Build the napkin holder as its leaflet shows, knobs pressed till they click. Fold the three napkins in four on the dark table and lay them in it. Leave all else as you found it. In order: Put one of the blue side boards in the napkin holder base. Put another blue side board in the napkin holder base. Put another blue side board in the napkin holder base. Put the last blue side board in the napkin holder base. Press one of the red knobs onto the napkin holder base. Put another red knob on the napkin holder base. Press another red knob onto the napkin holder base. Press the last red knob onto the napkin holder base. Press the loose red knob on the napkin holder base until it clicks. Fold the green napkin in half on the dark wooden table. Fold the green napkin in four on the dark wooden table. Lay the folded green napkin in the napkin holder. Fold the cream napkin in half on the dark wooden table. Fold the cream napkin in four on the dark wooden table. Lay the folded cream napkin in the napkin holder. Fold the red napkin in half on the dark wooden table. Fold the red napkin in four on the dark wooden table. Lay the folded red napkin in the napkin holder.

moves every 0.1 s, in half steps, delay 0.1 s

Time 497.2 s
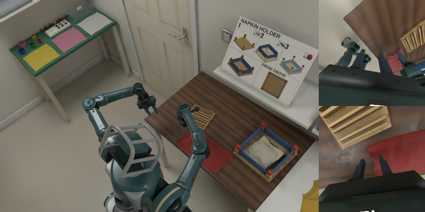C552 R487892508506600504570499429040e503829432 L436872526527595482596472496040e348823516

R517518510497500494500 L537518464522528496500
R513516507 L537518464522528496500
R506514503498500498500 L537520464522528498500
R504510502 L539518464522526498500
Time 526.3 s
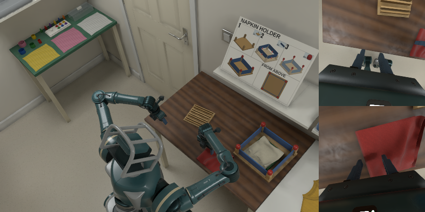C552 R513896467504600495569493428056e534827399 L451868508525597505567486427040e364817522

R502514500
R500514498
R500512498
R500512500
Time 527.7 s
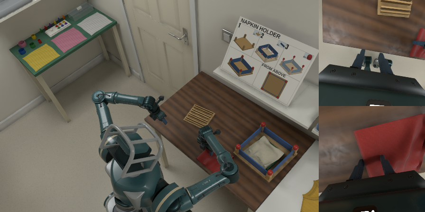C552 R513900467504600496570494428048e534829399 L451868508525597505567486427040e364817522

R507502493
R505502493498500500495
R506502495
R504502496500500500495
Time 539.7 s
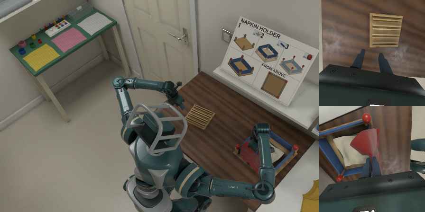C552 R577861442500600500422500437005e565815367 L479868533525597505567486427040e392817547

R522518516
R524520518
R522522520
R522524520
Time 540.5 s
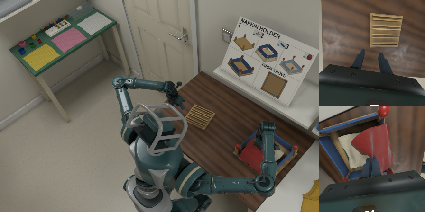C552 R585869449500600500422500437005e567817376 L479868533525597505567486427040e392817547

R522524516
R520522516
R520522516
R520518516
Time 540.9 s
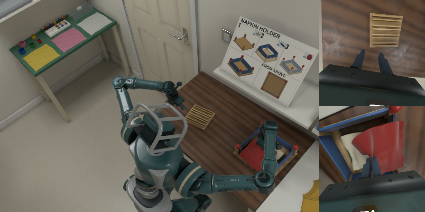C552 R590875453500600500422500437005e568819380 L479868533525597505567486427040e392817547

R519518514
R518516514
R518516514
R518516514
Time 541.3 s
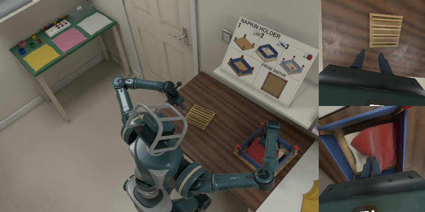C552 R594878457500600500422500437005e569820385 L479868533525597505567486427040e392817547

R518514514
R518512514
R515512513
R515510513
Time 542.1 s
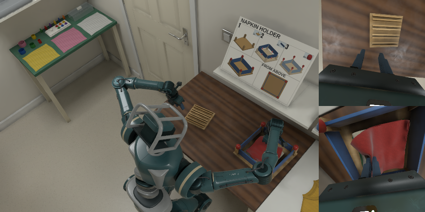C552 R601883462500600500422500437005e569823393 L479868533525597505567486427040e392817547

R504502504
hold
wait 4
R500500498
hold
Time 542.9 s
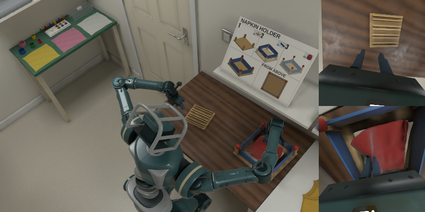C552 R602884463500600500422500437005e569823394 L479868533525597505567486427040e392817547

R500498498
hold
hold
hold
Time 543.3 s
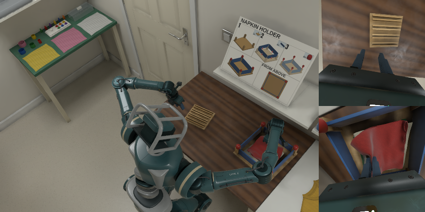C552 R602884462500600500422500437005e569823394 L479868533525597505567486427040e392817547

R500504502
R502506504498500500508
R505508506
R507506507500500500517
R509504507
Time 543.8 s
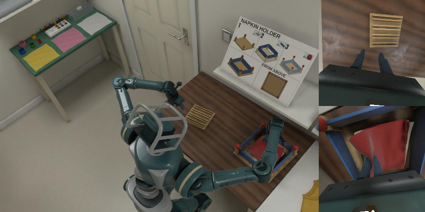C552 R602884463500600500422500437010e569824395 L479868533525597505567486427040e392817547

R509500507500500500512
R509500507
R509500507500500500510
R509500507
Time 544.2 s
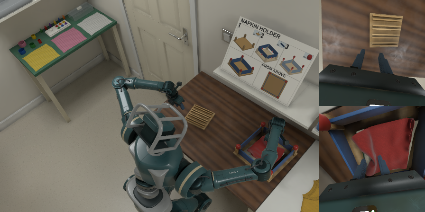C552 R604885465500600500422499437034e569824398 L479868533525597505567486427040e392817547

R509500507
R507500505
R504498504
R500490500
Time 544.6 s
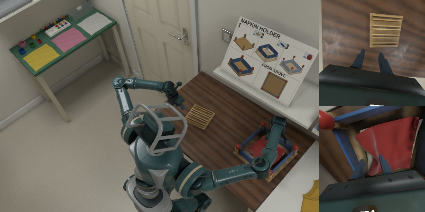C552 R606885466499600500422499437042e569825400 L479868533525597505567486427040e392817547

R498478498
R496470496
R493466495
R495470494
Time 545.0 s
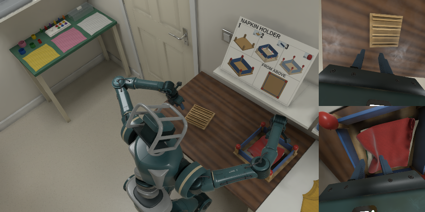C552 R605881466500600500422500437042e569823400 L479868533525597505567486427040e392817547

R498478496
R498488498
R498494500
hold
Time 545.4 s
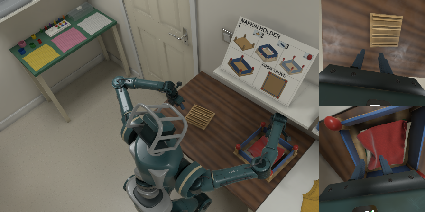C552 R604876465500600500422500437042e569821398 L479868533525597505567486427040e392817547

hold
hold
R500502500500494500500
R500502500500486500500
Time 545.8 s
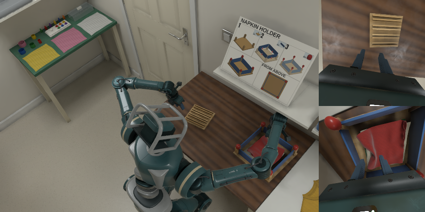C552 R604876465500600500423500437042e568821398 L479868533525597505567486427040e392817547

R502502500500478500500
R502502500500470500503e498492500
R500504500500464500500
R500504502500460500500
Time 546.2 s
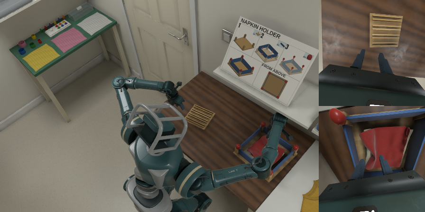C552 R605876465500600500433500426042e568820399 L479868533525597505567486427040e392817547

R500504500500460500500
R500504500500462500500
R500504500500462500500
R502504500500460500500
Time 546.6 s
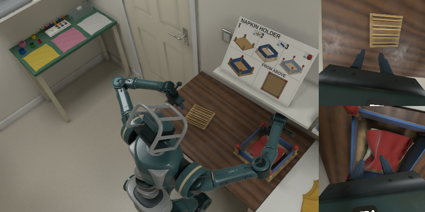C552 R604877465500600499461500408045e568821399 L479868533525597505567486427040e392817547

R502502500500462500500
R502502500500462500503
R500504500500460500500
R500504500500460500500
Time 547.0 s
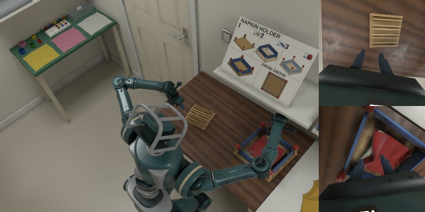C552 R605878465500600499485499401048e569821399 L479868533525597505567486427040e392817547

R502504500502462500500
R502504500502462500500
R500504500500460500500
R500502500500460500500
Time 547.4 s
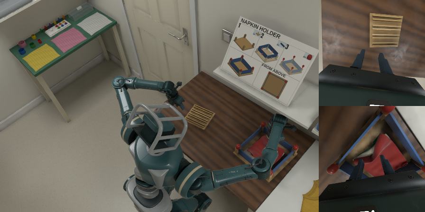C552 R605879465500600500518500402048e569822398 L479868533525597505567486427040e392817547

R500502502500462500500
R500504500500462500503
R500504500500462500500
R502504500500464500500
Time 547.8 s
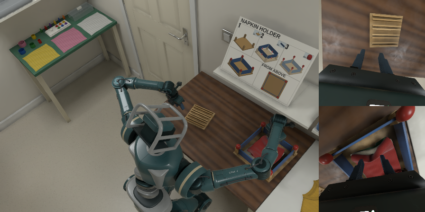C552 R605879465500600500546500411051e569823399 L479868533525597505567486427040e392817547

R502502500500470500500
R500502500500478500500
R500500500500488500500
hold
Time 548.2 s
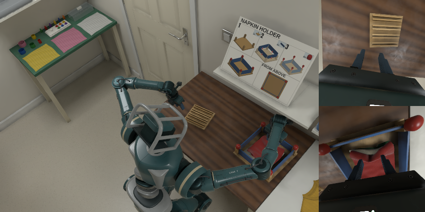C552 R605880465500600500562500421051e569824399 L479868533525597505567486427040e392817547

hold
R500504500
R500506502
R500512502
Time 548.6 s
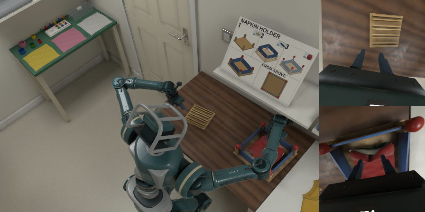C552 R605880465500600500563500422051e569824399 L479868533525597505567486427040e392817547

R500516500500500500504
R502516500
R502516502500502500508
R502514502
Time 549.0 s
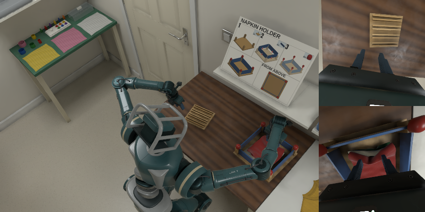C552 R605883465500600500563500422055e569825399 L479868533525597505567486427040e392817547

R502512502500500500504
R502508502
R502508502500500500504
R502508502
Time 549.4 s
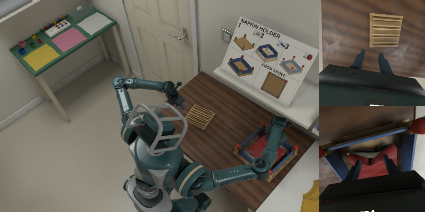C552 R606886466500600500563500422067e569826400 L479868533525597505567486427040e392817547

R502510502500500500504
R504508504
R504508504500500500504
R502508504
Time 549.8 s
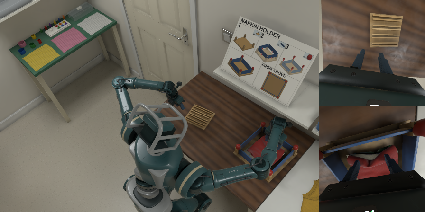C552 R607887466500600500563500422071e569827401 L479868533525597505567486427040e392817547

R502508502500500500504
hold
R502504502500500500504
R502502502
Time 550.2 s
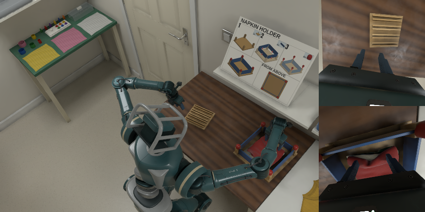C552 R607889467500600500563500422083e569828402 L479868533525597505567486427040e392817547

R502502502500500500504
R502500502
R502500502
R502498502
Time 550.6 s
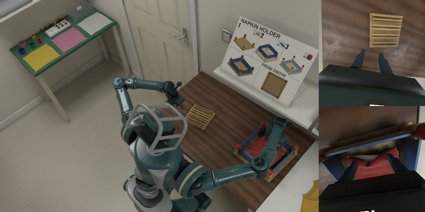C552 R608889467500600500563500422087e569828403 L479868533525597505567486427040e392817547

R502494502
R500486500
R498478500
R498472498
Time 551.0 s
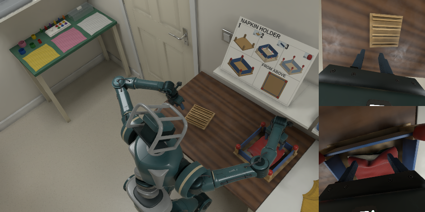C552 R608888467500600500563500422087e568828403 L479868533525597505567486427040e392817547

R498468498
R498470498
R498476498
R500484498
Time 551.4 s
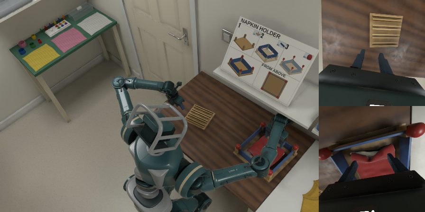C552 R607882467500600500563500422087e568825402 L479868533525597505567486427040e392817547

hold
R500498500
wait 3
R500502500500500500490
R500504500500500500479
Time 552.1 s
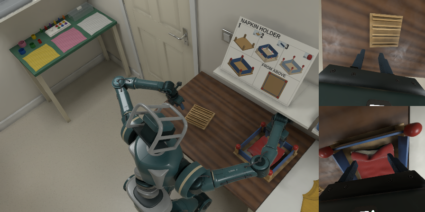C552 R607879467500600500563500422087e568824402 L479868533525597505567486427040e392817547

R500506500
R500506500500500500479
R498506502
R498506502500500500487
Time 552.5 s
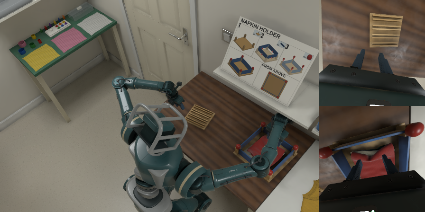C552 R607880467500600500563500422056e568824402 L479868533525597505567486427040e392817547

R498508502
R500508500500500500493
R500508500
R498508500
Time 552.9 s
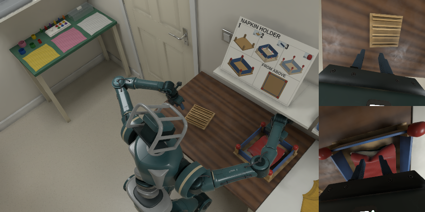C552 R607882467500600500563500422040e568825402 L479868533525597505567486427040e392817547

R498512500
R500514500
R500516500
R500518500
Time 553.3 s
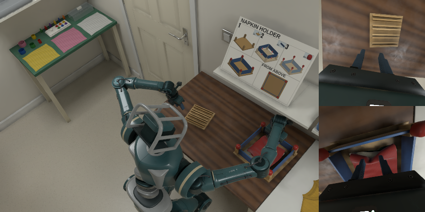C552 R607885467500600500563500422040e569826402 L479868533525597505567486427040e392817547

R500518500
R500518500
R500518500
R500516500
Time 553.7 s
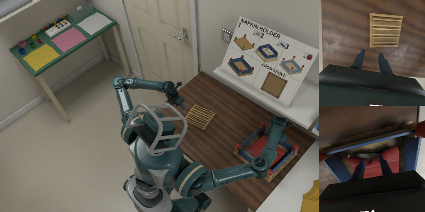C552 R607889467500600500563500422040e569828402 L479868533525597505567486427040e392817547

R500512500
R500508500
hold
R500502500
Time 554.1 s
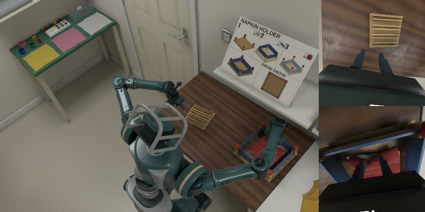C552 R607891467500600500563500422040e569829402 L479868533525597505567486427040e392817547

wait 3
R500502500
R500504500
R500504500
R500504500
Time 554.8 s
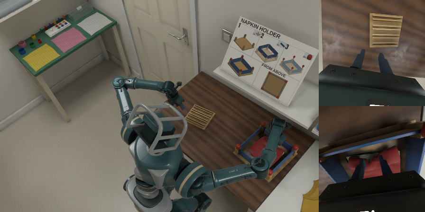C552 R607891467500600500563500422040e569829402 L479868533525597505567486427040e392817547

hold
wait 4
R500502500
R500504500
hold
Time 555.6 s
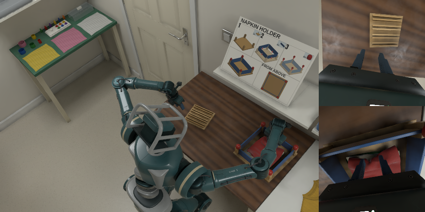C552 R607892467500600500563500422040e569829402 L479868533525597505567486427040e392817547

R500504500
hold
hold
hold
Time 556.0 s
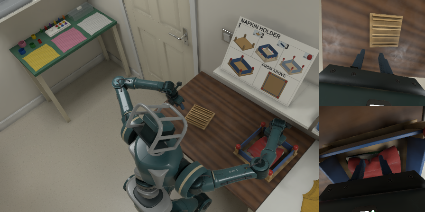C552 R606892467500600500563500422040e569830402 L479868533525597505567486427040e392817547

R500502500
hold
R500504500
R500506500
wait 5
R502504500500498500505
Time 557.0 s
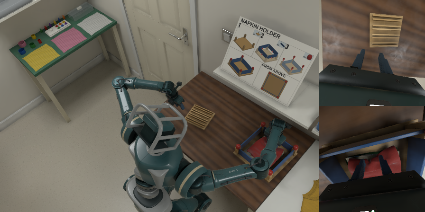C552 R606893467500600500563500422040e569830402 L479868533525597505567486427040e392817547

hold
R502504500500500500506
R502504500
R502502500500500502505
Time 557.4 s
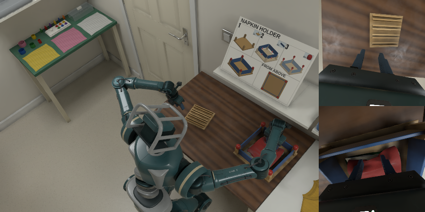C552 R607893467500600500563500422050e569830403 L479868533525597505567486427040e392817547

R502500502
R502500504500500500505
hold
R504502502500500500505
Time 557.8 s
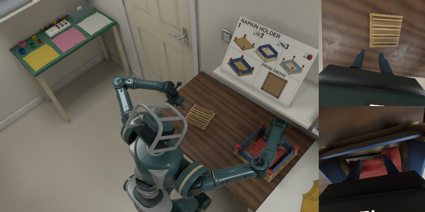C552 R607893468500600500563500423060e568830404 L479868533525597505567486427040e392817547

hold
R502500502500500500505
R502500502
R502500502500500500505
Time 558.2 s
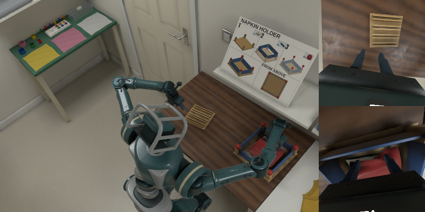C552 R608893468499600500563500423070e568831404 L479868533525597505567486427040e392817547

R502500502
R502498502
R502494502
R502486502
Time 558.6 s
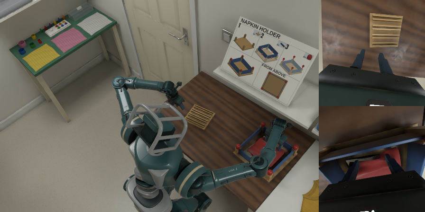C552 R608893468499600500563500423074e568831405 L479868533525597505567486427040e392817547

R500476502
R498470500
R498468498
R500468498
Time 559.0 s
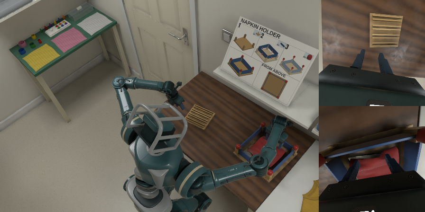C552 R608888469500600500563500423075e568829405 L479868533525597505567486427040e392817547

R500468500
R500470500
R500476500
R500484498
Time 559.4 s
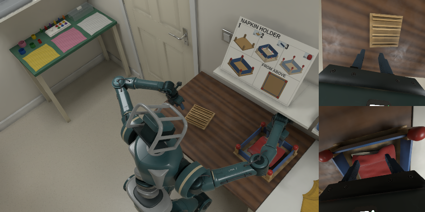C552 R608882469500600500563500423075e568826405 L479868533525597505567486427040e392817547

R500490500
hold
hold
hold
R496500496
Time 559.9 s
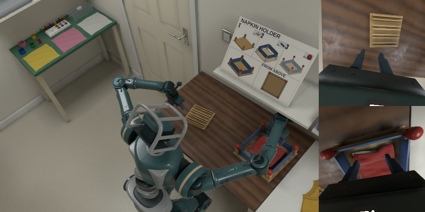C552 R608880468499600500563500423075e568825405 L479868533525597505567486427040e392817547

R489498491e502492482
R482494484e503486470
R474492477
R465490471
